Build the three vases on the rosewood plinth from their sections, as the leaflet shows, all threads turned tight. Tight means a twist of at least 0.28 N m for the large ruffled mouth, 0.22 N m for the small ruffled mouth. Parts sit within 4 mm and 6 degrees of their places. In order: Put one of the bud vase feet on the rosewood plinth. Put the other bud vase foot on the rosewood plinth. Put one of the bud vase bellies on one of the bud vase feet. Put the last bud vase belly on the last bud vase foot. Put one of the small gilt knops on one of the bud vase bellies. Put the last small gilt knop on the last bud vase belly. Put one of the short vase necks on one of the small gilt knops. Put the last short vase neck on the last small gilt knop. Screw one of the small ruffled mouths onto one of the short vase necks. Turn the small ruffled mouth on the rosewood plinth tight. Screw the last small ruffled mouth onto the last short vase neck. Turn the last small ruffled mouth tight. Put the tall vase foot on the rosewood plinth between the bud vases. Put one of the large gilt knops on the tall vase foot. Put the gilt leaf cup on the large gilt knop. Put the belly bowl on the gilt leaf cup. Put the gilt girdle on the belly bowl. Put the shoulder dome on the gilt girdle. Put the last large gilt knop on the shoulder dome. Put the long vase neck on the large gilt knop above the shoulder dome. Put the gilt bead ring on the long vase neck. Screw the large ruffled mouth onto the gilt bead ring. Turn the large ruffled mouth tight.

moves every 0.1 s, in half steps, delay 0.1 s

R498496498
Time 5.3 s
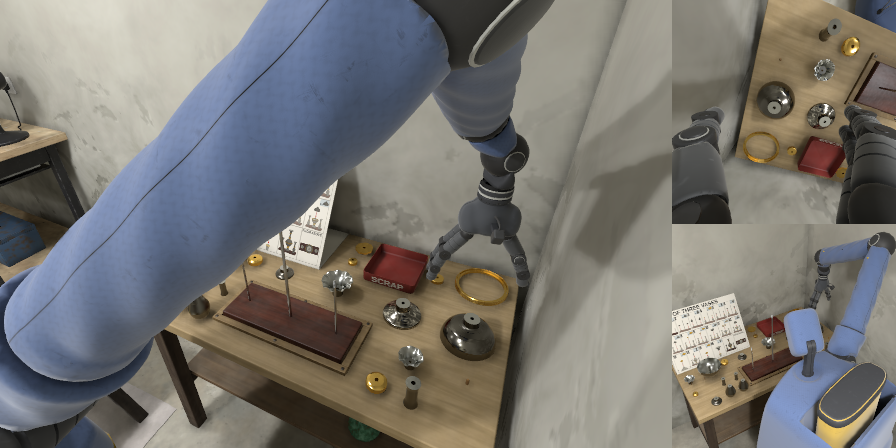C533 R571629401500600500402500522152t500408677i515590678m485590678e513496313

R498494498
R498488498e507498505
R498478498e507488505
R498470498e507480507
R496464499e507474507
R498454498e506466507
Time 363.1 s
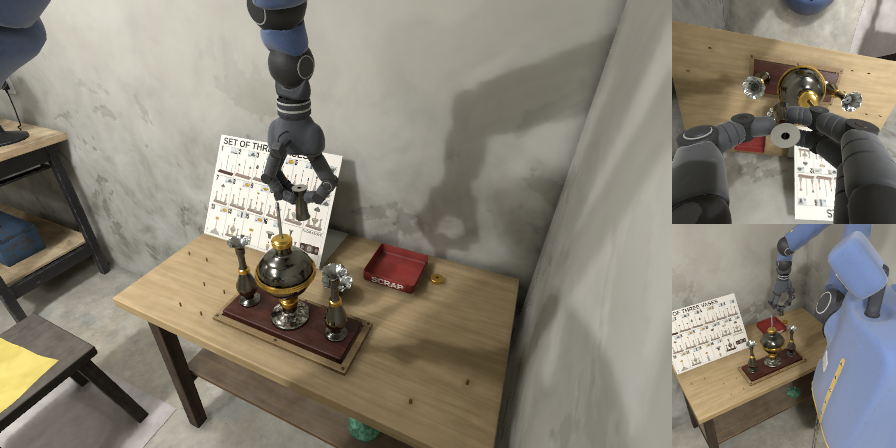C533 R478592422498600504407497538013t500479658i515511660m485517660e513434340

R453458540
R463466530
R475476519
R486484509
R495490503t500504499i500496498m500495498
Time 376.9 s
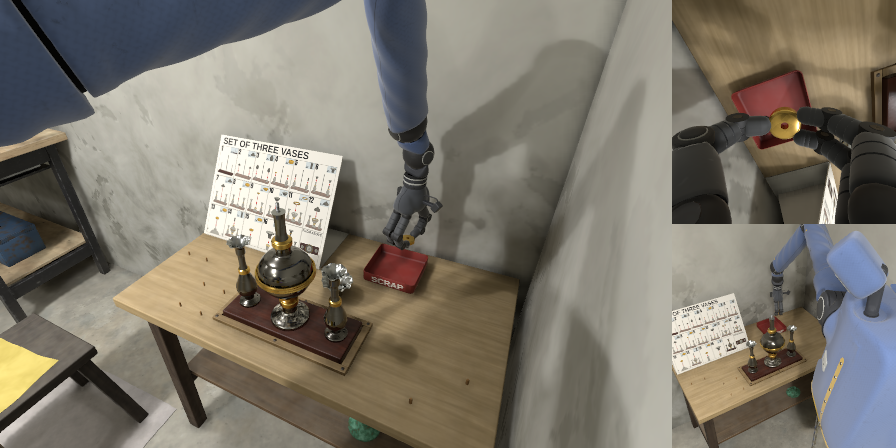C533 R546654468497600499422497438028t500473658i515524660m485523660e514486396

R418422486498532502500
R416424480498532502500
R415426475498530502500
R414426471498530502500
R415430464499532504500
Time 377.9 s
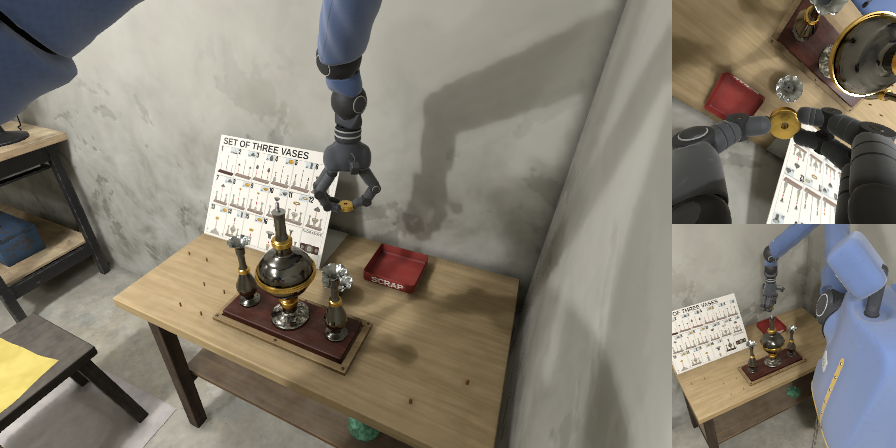C533 R502617453497600501401497490028t500473658i515524660m485523660e515454372

R416440450498532502500
R416440450498528502500
R416440450498526502500
R423444453498520502500
R432452459498512502500
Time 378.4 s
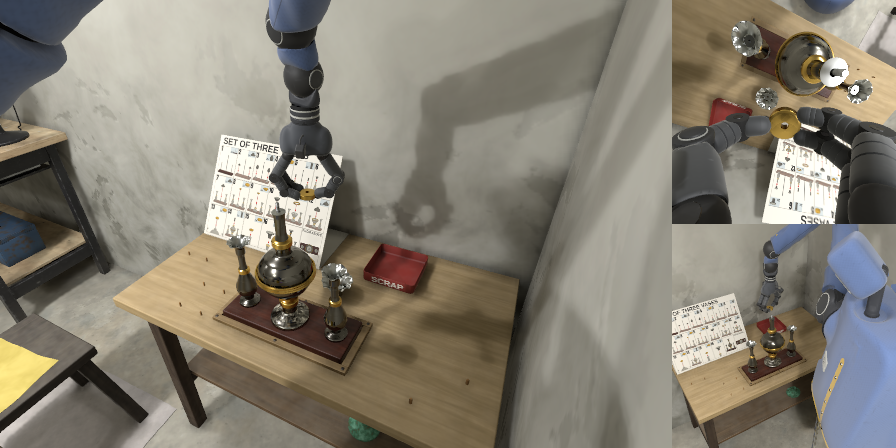C533 R482603441497600502401497515028t500473658i515524660m485523660e515445360

R445462469498506502500
R456470476498504502500
R472478483
R481486488
hold
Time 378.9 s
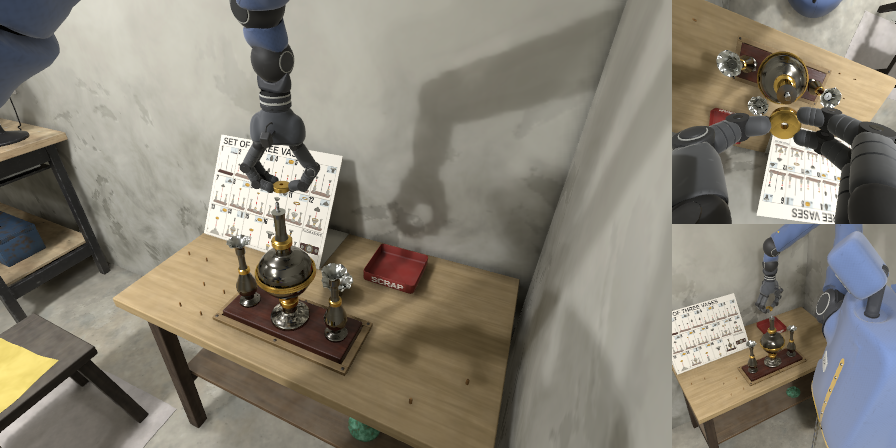C533 R469594433496600502402496521028t500473658i515524660m485523660e513440354

R495496497
hold
R497496496
hold
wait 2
R495502485497500496500
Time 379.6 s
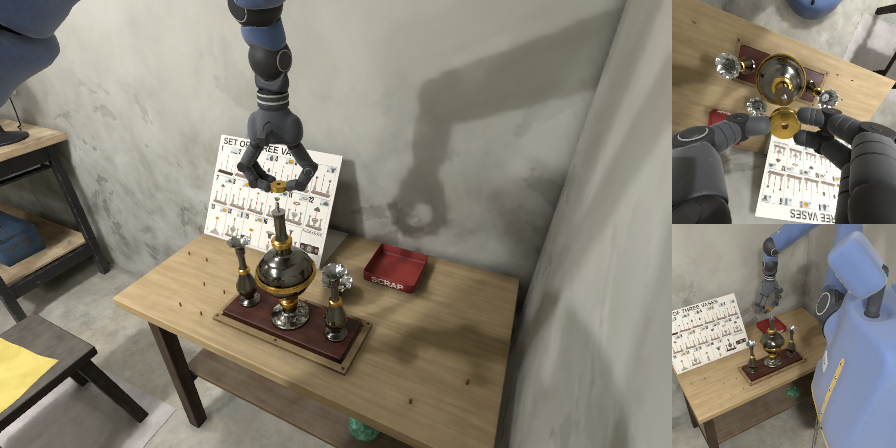C533 R468593433496600502402495521028t500473658i515524660m485523660e513440354

R492506471497500495500
R492512471497500495500
R496514480497500496500
R498514490t500508497
R499510494
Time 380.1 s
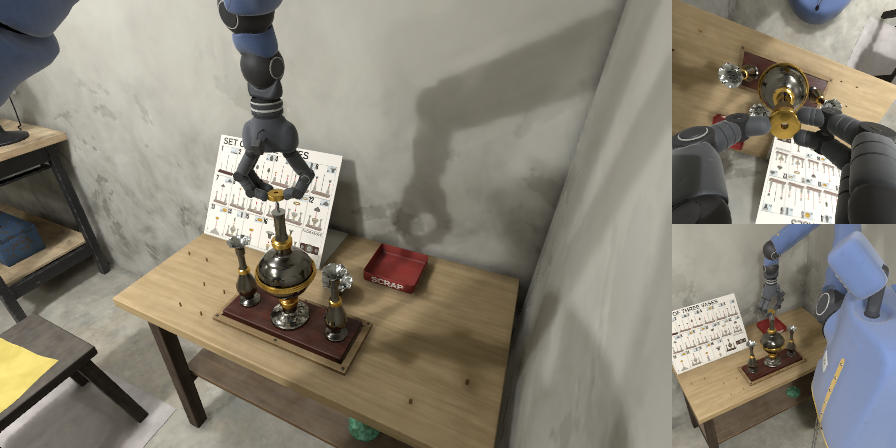C533 R467597428499600499402499521028t500473658i515524660m485523660e512440356

R499508496
R497506496
R498504498
R500504498
R500504498
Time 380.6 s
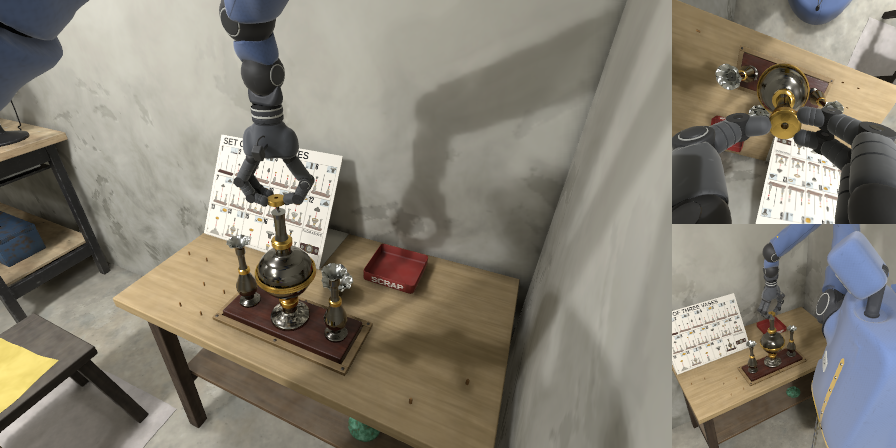C533 R466599428499600499402499521027t500473658i515524660m485523660e513441358

hold
hold
hold
R499508496
R499520496
R500522498
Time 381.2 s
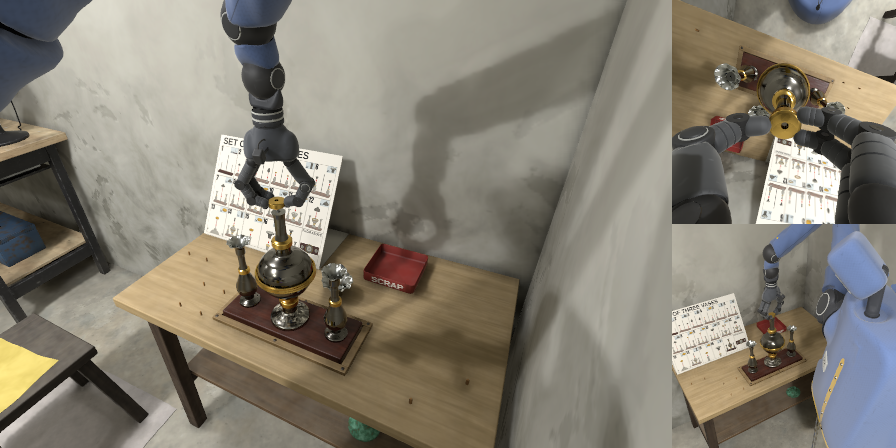C533 R467601428499600499402499521027t500473658i515524660m485523660e513442359

R500514498
R500504498
hold
hold
Rt500506497i500495498m500496499
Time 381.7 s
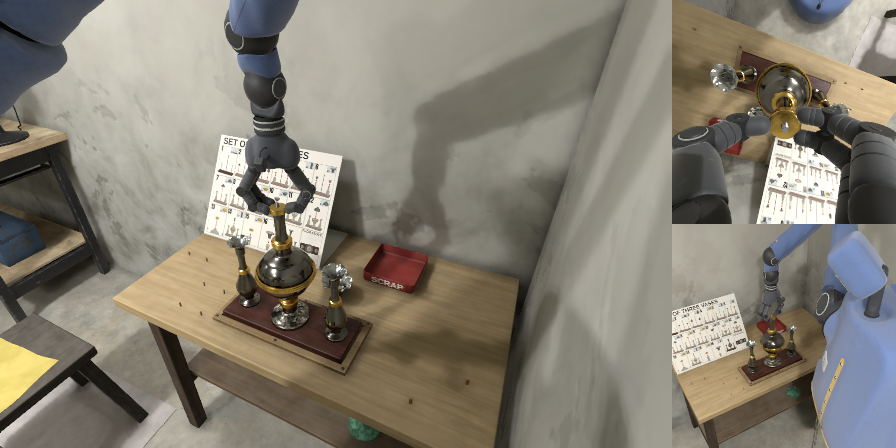C533 R467605428499600499402499521027t500473658i515524660m485523660e514445361

R498498498t500502499i500498499m500499499
Rt500499500i500501500m500501500
R500498498t500498500i500502500m500502500
Rt500497500i500503500m500503500
Rt500496500i500504500m500504500
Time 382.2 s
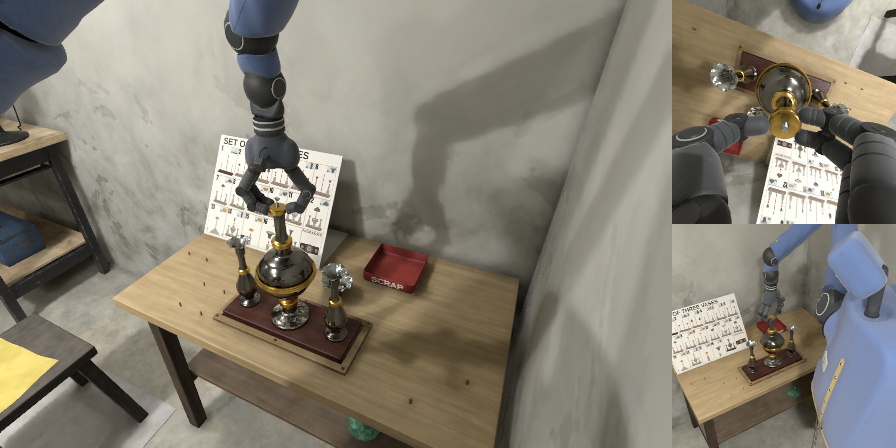C533 R467605428499600499402499521031t500471658i515526660m485525660e514445361

Rt500494500i500506500m500507500
Rt500497500
Ri500502500
Rm500501500
Rt500500501
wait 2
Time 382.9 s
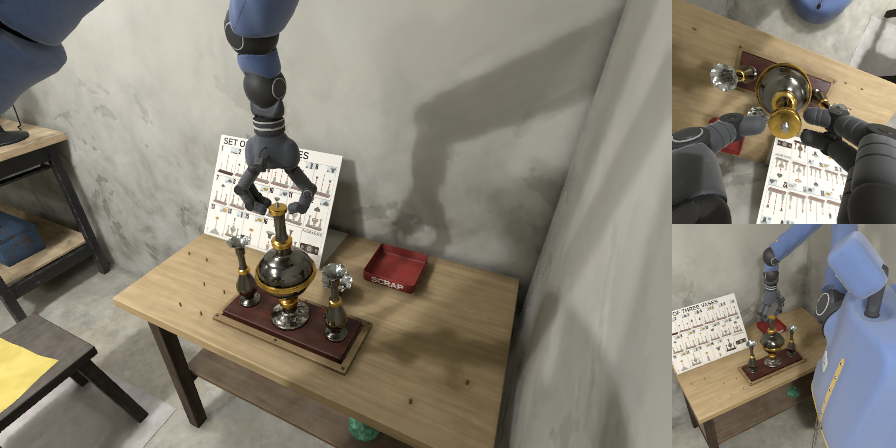C533 R467605428499600499402499521042t500467658i515531660m485532660e514445361

R502482510t500496504i500508508m500508508
R505468524500498500500t500491512i500515517m500515517
R514464540500492500500t500478517i500518515m500517515
R520474547500484500500t500475513i500520509m500520509
R524490548500474500500t500482506i500514503m500514503
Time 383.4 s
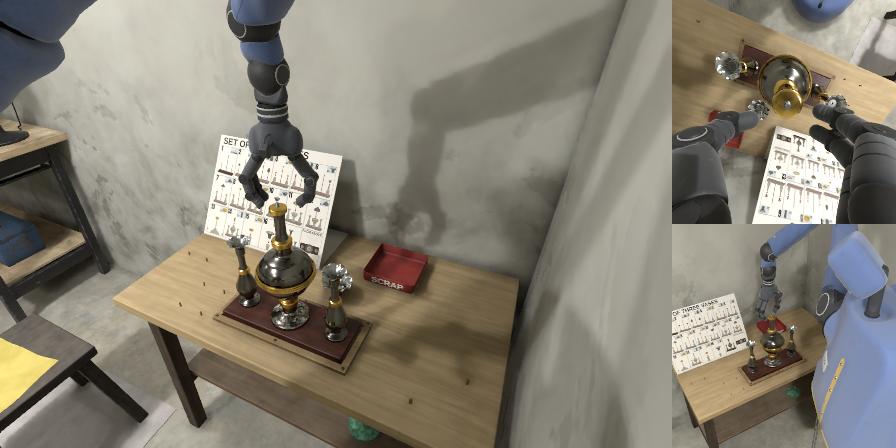C533 R468600433499600499402499519067t500456670i515546675m485546675e513443361

R525506542500466500500
R526514536500462500500
R523518530502462500500
R522520526502464500500i500501500
R521520524502464500500
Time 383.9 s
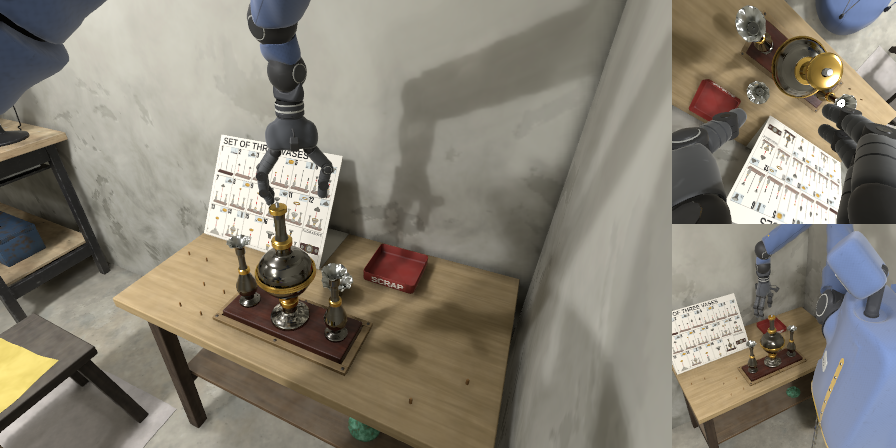C533 R475603445499600498401499485099t500438676i515560678m485560678e511445367

R519522523502464500500
R519524523502464500500
R520526520502462500500
R520524520502462500500
R520524518502464500500
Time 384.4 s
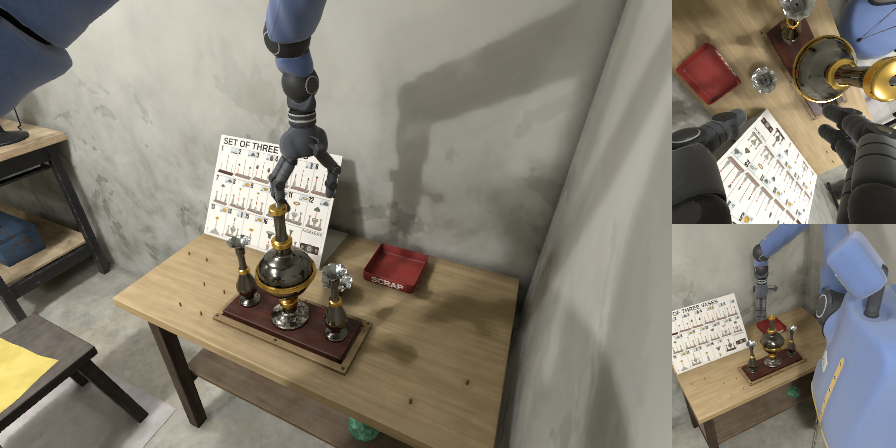C533 R481609451499600499410499456099t500438676i515560678m485560678e510449374

R520526520502464500500
R520528518502462500500
R518528517502462500500
R517530515500464500500
R517530515500464500500
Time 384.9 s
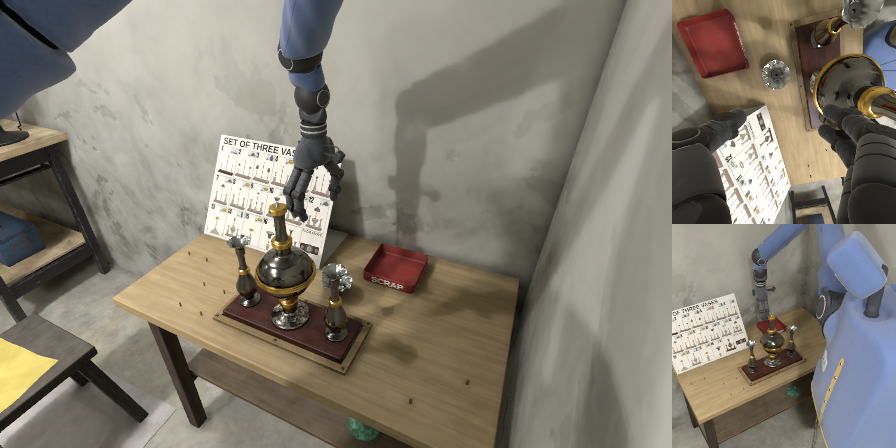C533 R486618458499600499433498425099t500438676i515560678m485560678e509453381

R519530514502462500500
R517532511502464500500
R516534507502464500500
R515534505502464500500
R513534505502462500500
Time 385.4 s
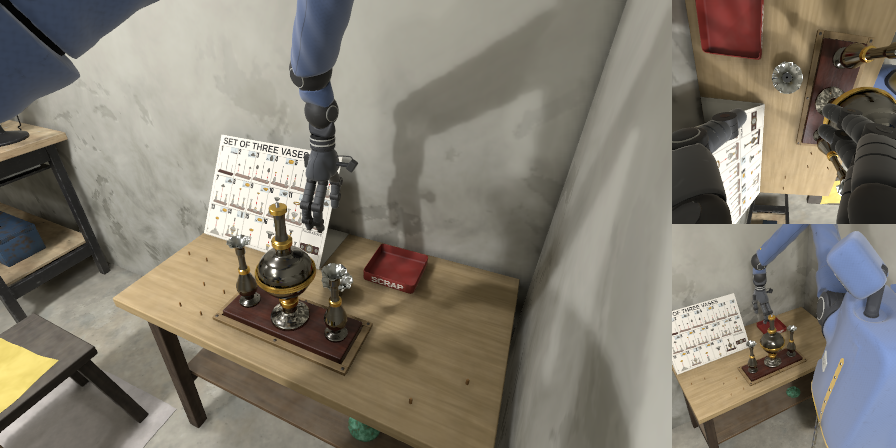C533 R491627461500600498463498407099t500438676i515560678m485560678e508458388

R513536503500462500500
R512538498500462500500
R511538496502464502500
R509536492502464502500
R506536491502464500500
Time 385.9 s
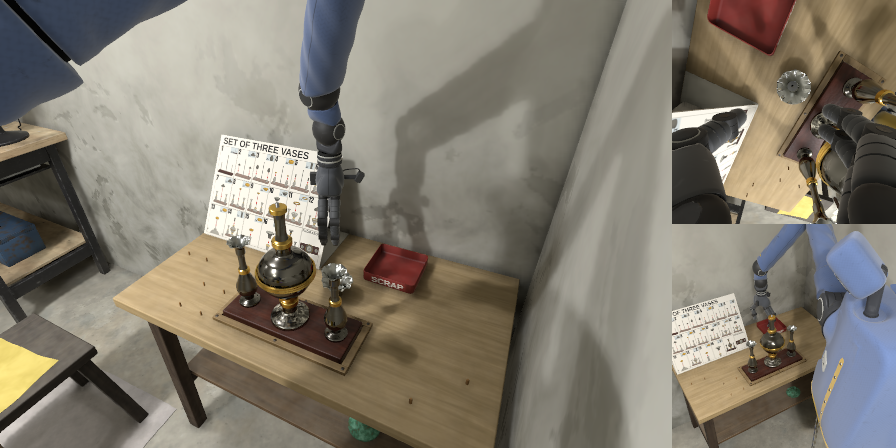C533 R494637462499600498493498400099t500438676i515560678m485560678e507464394

R505536487500462500500
R505536487500462500500
R505536487500464500500
R503538485502464500500
R503538485502464500500
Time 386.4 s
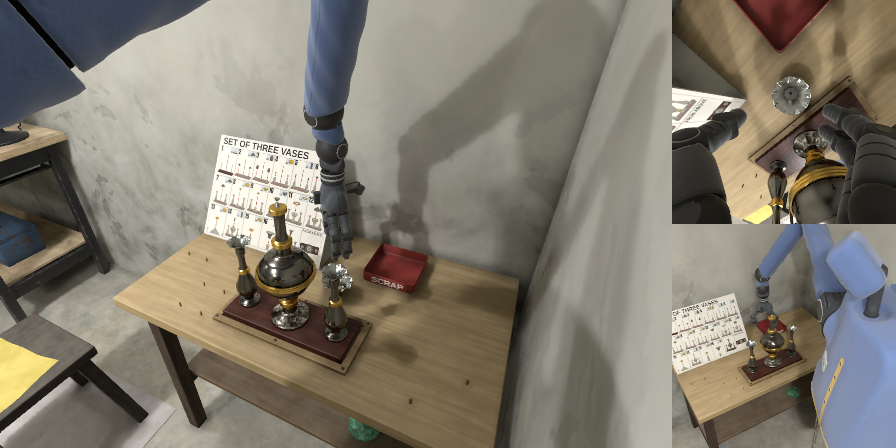C533 R496649460500600498531498405099t500438676i515560678m485560678e506469399

R503542483500464500500
R505548483500468500500
R503552485500472500500
R502552489502478500500
R502548491502486500500
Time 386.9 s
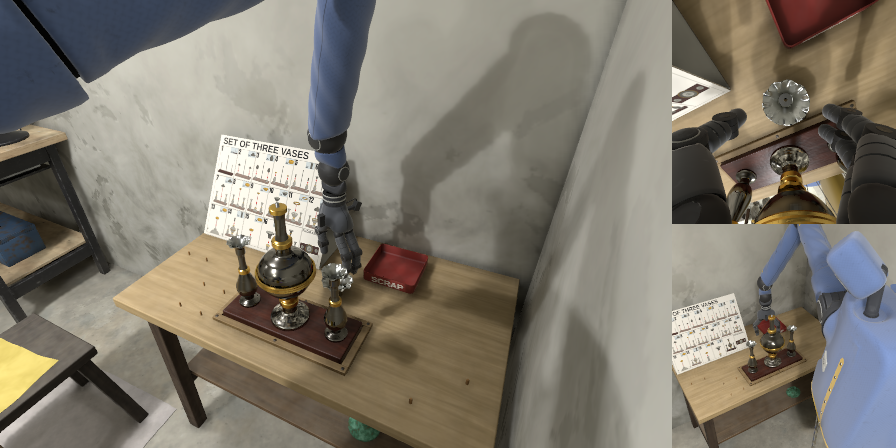C533 R497662456500600497558498418099t500438676i515560678m485560678e506478403

R501534494
R499520494500498500500
R499506496
hold
R500498498
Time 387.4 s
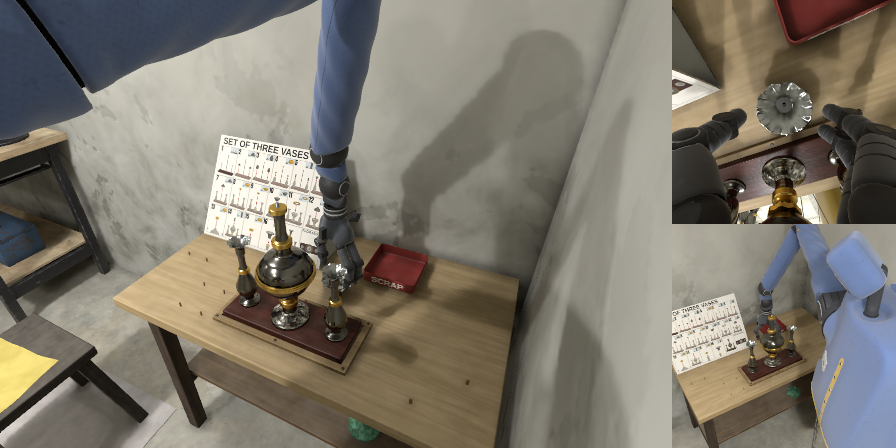C533 R497670455500600498561498421099t500438676i515560678m485560678e507485405

hold
hold
hold
R500514498
R500532498
